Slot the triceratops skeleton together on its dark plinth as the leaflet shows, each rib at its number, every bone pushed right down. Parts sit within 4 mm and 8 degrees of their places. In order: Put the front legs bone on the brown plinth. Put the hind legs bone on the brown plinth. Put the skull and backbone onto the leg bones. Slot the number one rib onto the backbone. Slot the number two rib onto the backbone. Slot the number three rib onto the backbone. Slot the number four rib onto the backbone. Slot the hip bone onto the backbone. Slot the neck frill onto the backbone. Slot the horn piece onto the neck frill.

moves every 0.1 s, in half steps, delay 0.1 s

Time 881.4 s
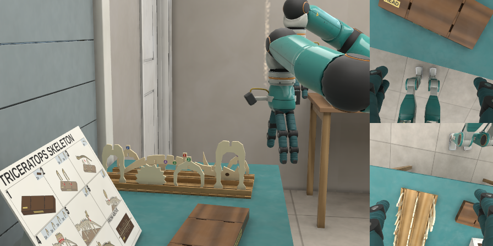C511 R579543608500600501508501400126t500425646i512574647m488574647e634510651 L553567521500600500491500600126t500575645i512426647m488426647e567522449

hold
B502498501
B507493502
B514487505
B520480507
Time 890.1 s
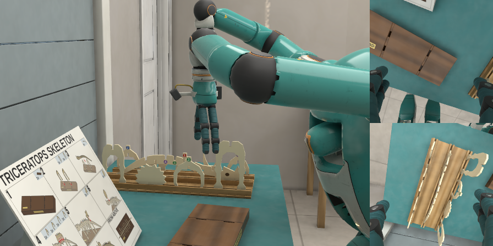C511 R516543644500600501517501402126t500425646i512574647m488574647e577512678 L511567542500600500482500598126t500575645i512426647m488426647e532522472

R500500500
hold
hold
hold
R483508494500504500500t500506500i500494500m500494500 L512496480
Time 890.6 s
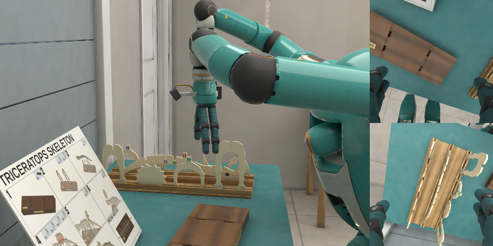C511 R517543644500600500517500402126t500425646i512574647m488574647e577512678 L511567542500600500482500598126t500575645i512426647m488426647e532522472

R461518489500506500500t500512500i500488500m500488500 L524490456
R438526484500508500500 L536486432e524472429
R420532477500512500500t500510499i500490499m500490499 L546482415e534468412
R413536476500514500500t500507500i500489500m500489500 L552478407e541482407
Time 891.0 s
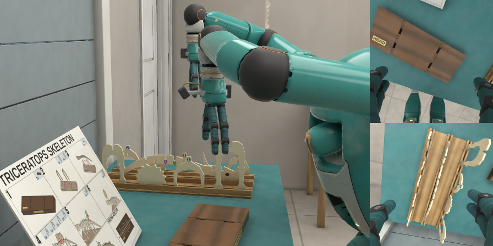C511 R504549640500600500511500401107t500437646i512561647m488561647e566510675 L519564529499600500482500598126t500575645i512426647m488426647e537518458

R411538475501514502500t500506500i500489500m500489500 L554478406e547492406
R411538475501512502500t500505500i500488500m500488500 L554478406e556488407
R411540475501512502500t500506500i500489500m500489500e426498460 L553480404e561490410
R409540475501514502500t500507500i500489500m500489500e429498455 L553478404e574492413
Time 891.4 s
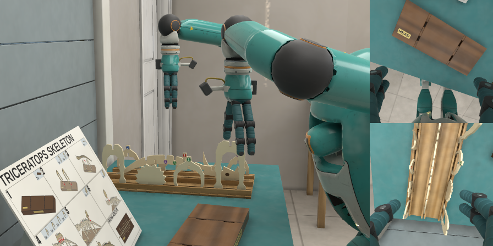C511 R484557635501600500501500400086t500444646i512548647m488548647e550510667 L530559508499600500482500598126t500575645i512426647m488426647e549516437

R409536475501514502500t500508500i500488500m500488500 L553478404501500497500e583492416
R409540475503514501500t500509500i500488500m500488500 L553480404e594492421
R406538474501514504500t500509500i500488500m500488500 L553478404
R409540475501514504500t500509500i500488500m500488500 L554480406
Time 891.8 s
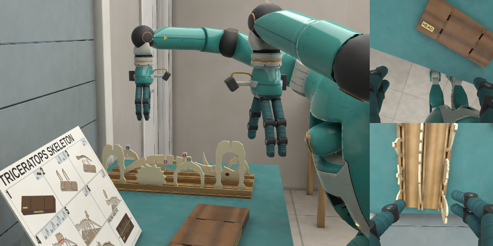C511 R464566629501600500490500400063t500454646i512535647m488535647e533512655 L542554487500600501482499598126t500575645i512426647m488426647e570514419

R411538475501512502500t500509500i500488500m500488500 L554478406
R416542477501512502500t500511500i500488500m500488500 L552478407
R428548481501510502500t500512500i500494500m500494500 L548480413
R457548489501506502500t500512500i500495500m500495500 L540484431
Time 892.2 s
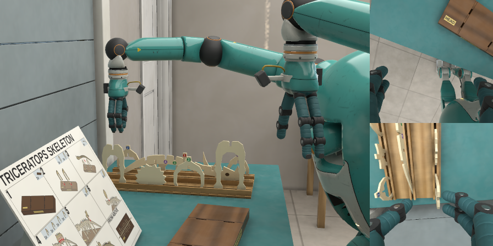C511 R446575624501600501481501402039t500466646i512522647m488522647e519519637 L554550467500600501482499598126t500575645i512426647m488426647e598511410

R483542496t500513500i500497500m500497500 L529490452
R496524501t500503499i500496499m500496499 L514494475
Rt500509497i500491497m500491497
Rt500503499i500498499m500498499
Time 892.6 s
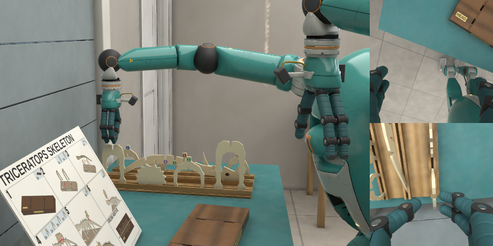C511 R444581624500600501480501402025t500476645i512518646m488518646e518522635 L558548460500600501482499598126t500575645i512426647m488426647e608509409

Rt500510498i500495499m500495499
R500500500t500500502i500504502m500504502
R502510495t500502500i500499500m500499500
R503520490498500501500t500498501i500504501m500504501
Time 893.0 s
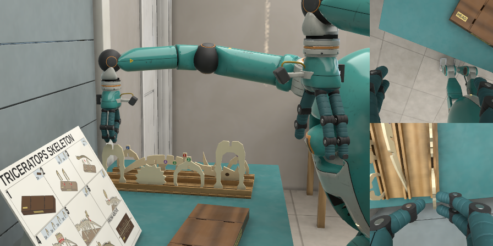C511 R444582623500600501480501402018t500481645i512516646m488516646e518522636 L558548460501600500482500598126t500575645i512426647m488426647e608509409

R502528493
R499532498
R499532498
R500528500
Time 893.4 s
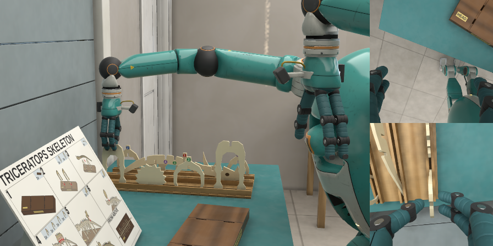C511 R444588622500600500480500402021t500481645i512518646m488518646e518525636 L558548460501600500482500598126t500575645i512426647m488426647e608509409

R500516500
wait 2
Rt500503500i500496500m500496500
Rt500504500
Ri500495500m500495500
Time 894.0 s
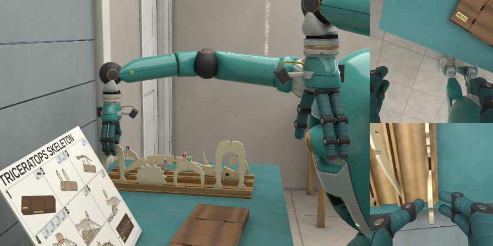C511 R444591622500600500480500402019t500482645i512517646m488517646e518526636 L558548460501600500482500598126t500575645i512426647m488426647e608509409

Rt500504500i500495500m500495500
Rt500504500i500495500m500495500
Ri500495500m500495500
Rt500504500i500495500m500495500
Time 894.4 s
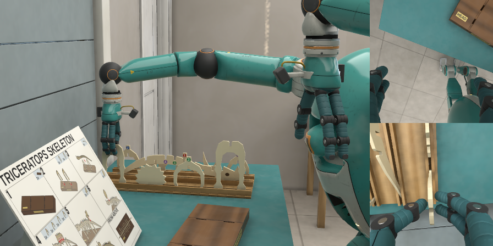C511 R444590622500600500480500402008t500486645i512512647m488512647e518526636 L558548460501600500482500598126t500575645i512426647m488426647e608509409

Rt500504500i500495500m500495500
Ri500495500m500495500
Rt500503499i500497499m500497499
Rt500512494i500491495m500491495
Rt500521489i500485492m500485492
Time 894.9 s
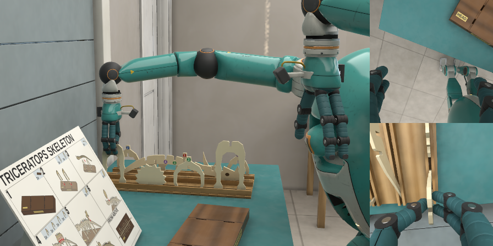C511 R444590622500600500480500402001t500489645i512508646m488508646e518526636 L558548460501600500482500598126t500575645i512426647m488426647e608509409

R500496500t500523487i500483491m500483491
R500480500i500483491m500483491
R499460498
R503442492500494500500
R512434480500484500500
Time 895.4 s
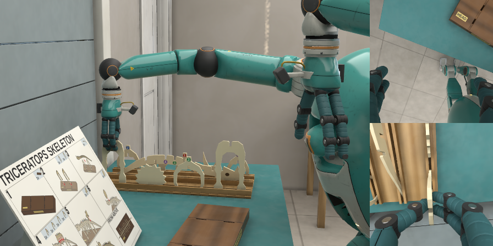C511 R444584622500600500481500402000t500490644i512507646m488507646e518522636 L558548460501600500482500598126t500575645i512426647m488426647e608509409

R526446451502466499500
R539468425502448499500
R545486412502436499500
R547496406501434497500e501486497
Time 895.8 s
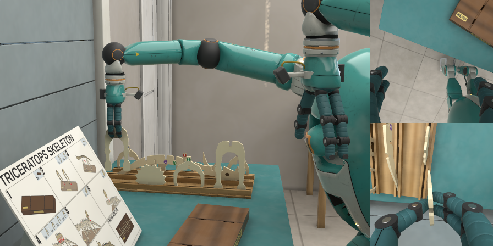C511 R451575610499600501511501401000t500490644i512507646m488507646e520517638 L558548460501600500482500598126t500575645i512426647m488426647e608509409

R547502406501434497500e498490490
R548502408499434498500e492494486
R550500408499434498500e490496480
R548500408501434497500e487496473
